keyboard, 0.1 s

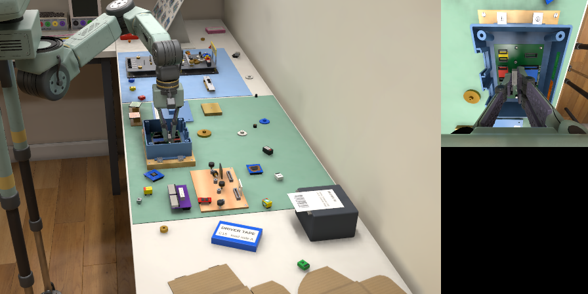R -136 741 1441, 0 100 0, -98 0 -19, 9. Base. Camera 1578, 1 48 88, 100 -2 0

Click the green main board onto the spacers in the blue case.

> f4 x8
